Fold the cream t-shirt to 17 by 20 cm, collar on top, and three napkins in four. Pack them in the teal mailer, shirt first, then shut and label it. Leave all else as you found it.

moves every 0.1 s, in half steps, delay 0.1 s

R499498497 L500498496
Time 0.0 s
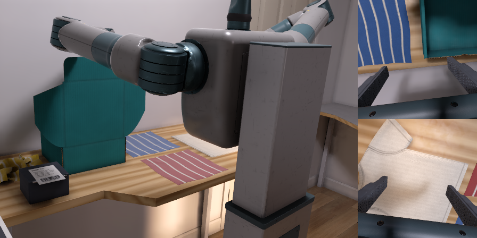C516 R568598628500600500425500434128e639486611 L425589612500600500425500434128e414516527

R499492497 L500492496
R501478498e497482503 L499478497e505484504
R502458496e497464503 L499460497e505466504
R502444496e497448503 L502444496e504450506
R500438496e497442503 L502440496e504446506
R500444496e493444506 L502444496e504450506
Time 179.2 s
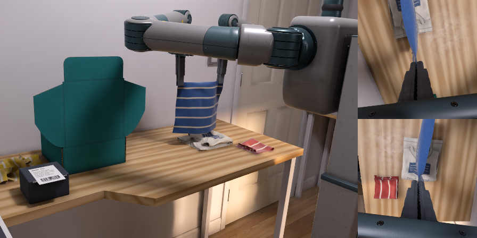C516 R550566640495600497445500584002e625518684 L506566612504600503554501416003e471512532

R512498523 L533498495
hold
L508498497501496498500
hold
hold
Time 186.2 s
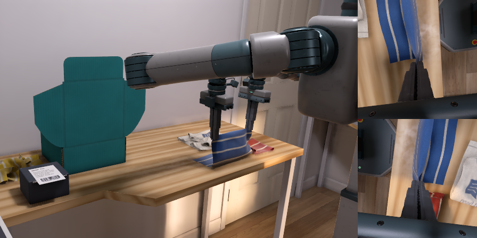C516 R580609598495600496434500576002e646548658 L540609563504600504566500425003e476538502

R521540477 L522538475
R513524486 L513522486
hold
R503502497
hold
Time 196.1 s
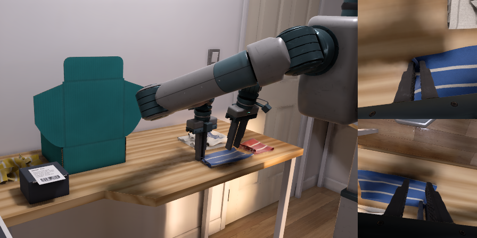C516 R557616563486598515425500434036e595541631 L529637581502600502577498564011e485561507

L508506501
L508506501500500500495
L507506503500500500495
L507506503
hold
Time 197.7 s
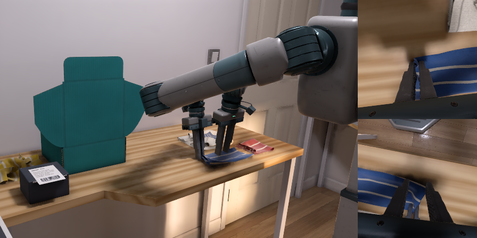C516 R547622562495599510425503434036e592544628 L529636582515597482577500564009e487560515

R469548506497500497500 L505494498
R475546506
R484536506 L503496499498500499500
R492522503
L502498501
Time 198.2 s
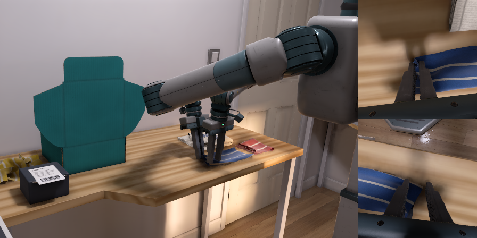C516 R540631562498600507425504434036e591549624 L529636581520595475577500564009e489560518

hold
hold
hold
hold
hold
R499508506504506506500
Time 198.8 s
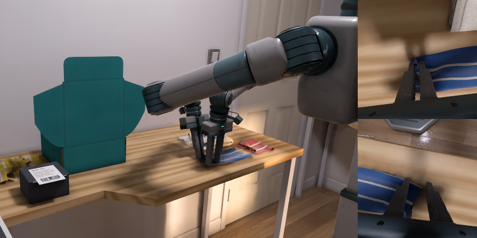C516 R540632563498600507425503434036e591549624 L529636581521595475577500564009e489560519

R497516512507512510500
R498524510
R499524506
R501520503
R502518501
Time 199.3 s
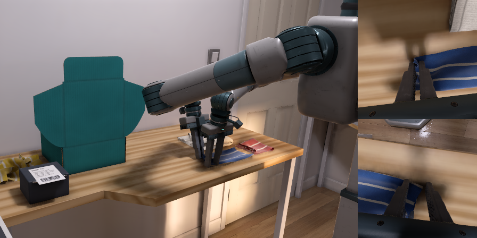C516 R539635564495599510421502438036e592551624 L529636581521595475577500564009e489560519

hold
R501504503
hold
hold
R501504503502502501497
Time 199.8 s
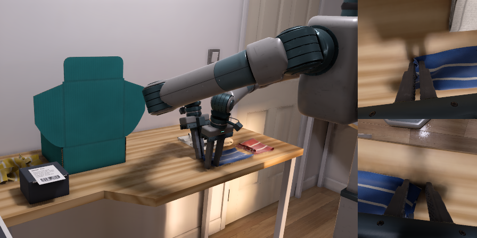C516 R539637564494599510421502438036e592552624 L529636581521595475577500564009e489560519

R503504503502502501494
R505504504
R506504505500500500496
R508504506
R508504506500500500495
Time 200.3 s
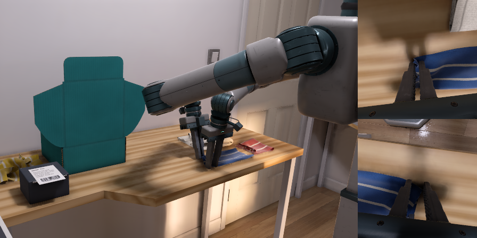C516 R539637564494599510421501439026e592552624 L529636581521595475577500564009e489560519

R508504506
R506504505502500501497
R506504505
R506504505500500500497
hold
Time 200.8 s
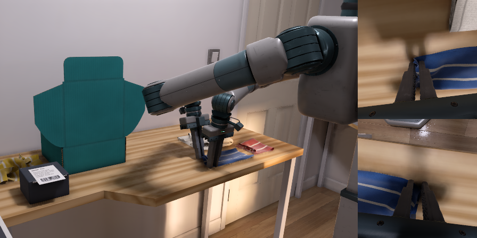C516 R540637565494599510421502439018e593552624 L529636581521595475577500564009e489560519

R508504506500500500496
hold
R506504505502500501497
R506504505
R506504505500500500495
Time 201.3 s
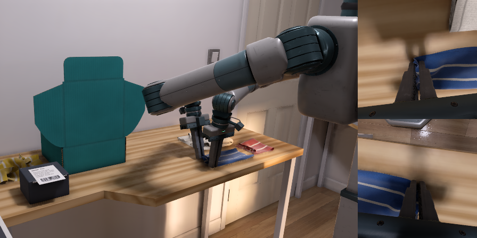C516 R541637566494599511421502439006e593552625 L529636581521595475577500564009e489560519

hold
R508504506
hold
hold
hold
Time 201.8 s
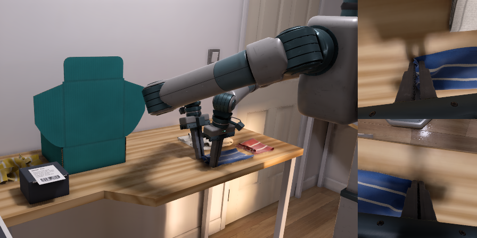C516 R541637566494599510421502439002e594552626 L529636581521595475577500564009e489560519

hold
hold
R507490503498500504500 L505486502498500504500
R511474505497500507500 L511474505497500507500
R516458507492500512500 L517460510495500511500
R524448511492500514500 L524454515493502515500
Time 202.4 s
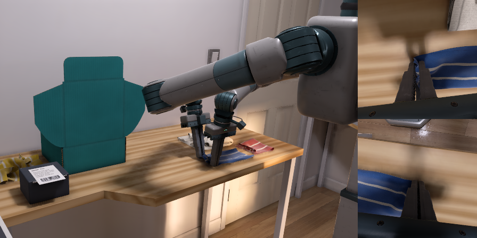C516 R542635567492599510421500439002e595551627 L530633582519595474577503564009e489559520

R532450517491500516500 L531452518493502516500
R537454521492498514500 L535454524491502516500
R540458522492498514500 L541460527492500514500e527474567
R544462524492498514500 L543464530492500514500e527462571
R546466525492500514500 L545468531494500513500e528454574
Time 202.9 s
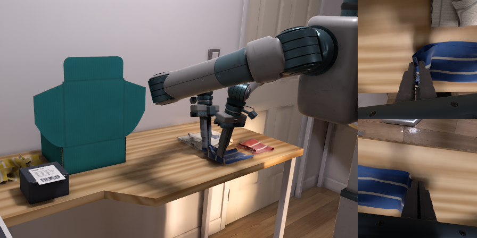C516 R548626570482598503422488438002e604548637 L536625586509595469576514563009e492555530

R550472526492500512500 L547472532494500513500e533456574
R550476526492500512500 L549478533494500513500e539458574
R551482527492498512500 L551482534494500513500e545460575
R551488527492498512500 L548488535494500513500e551466573
R553492528492498512500 L550492535494500513500e555476568
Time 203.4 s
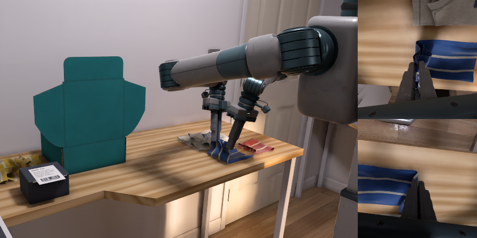C516 R558621576473596498424478439002e618546648 L545620593500593464575524562009e499546545

R551498529492500512500 L551498534494500513500e559478568
R551502529492500512500 L550502535494500513500e565472571
R551506527492500512500 L548508535494502513500
R550512526492498512500 L546512534496502514500
R548518524492498514500 L545518531496500514500
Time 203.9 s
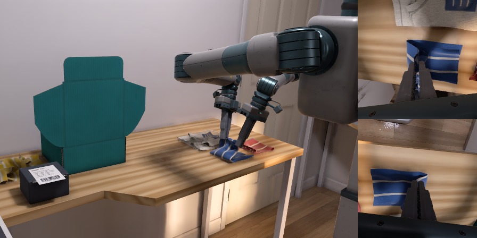C516 R568621583465593493427468440002e637548655 L555621601492591460573533560008e511540559

R547522523492498514500 L543522530496500514500
R543528521492500514500 L540530529494500513500
R539534520492500514500 L538534528493502515500
R535540515491500516500 L533540524495502515500
R530542516491498516500 L529544518495502515500
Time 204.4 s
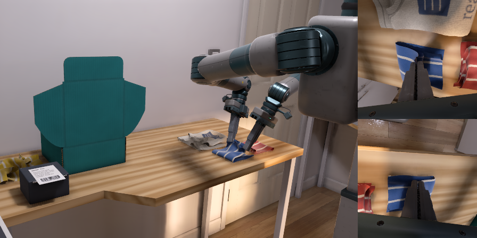C516 R577627588456589487431458442002e659552658 L564626607483588455569543558003e526543569

R524540511493498515500 L520540513496500514500
R516532507495498511500 L514532508497500512500
R508520501
L503508499
L499502497
